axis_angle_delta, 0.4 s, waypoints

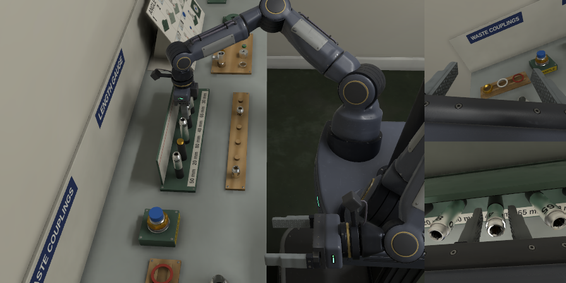R 589 -252 86, 0 0 -100, -4 -100 0, 37. L 322 342 321, 98 -7 -21, -15 -89 -43, 110. Base. Camera 373 743 1047, 9 -66 -74, -100 -8 -5

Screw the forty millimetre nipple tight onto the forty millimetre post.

right position: 0.0 0.0 0.0; rotation: -0.02 0.01 1.00 1.3; gripper: 1.6
left position: 0.0 0.0 0.0
base: 0.0 0.0 0.0
